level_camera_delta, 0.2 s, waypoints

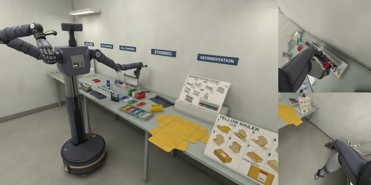R -592 178 1040, 0 100 0, 72 0 -69, 96, tips 15 -12 123, 21 106 124, 4 106 125, -13 107 122, -28 104 102. L -6 577 2116, 0 100 0, 41 0 -91, 26, tips 15 -26 125, 24 -67 125, 6 -67 125, -10 -40 66, -22 -39 59. Base. Camera 777, 1 36 93, 100 -2 0

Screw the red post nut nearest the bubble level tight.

R500500500t500500500 L500501500500522500479t500493498i500506500m500506500r500500500l501499499 B500500500
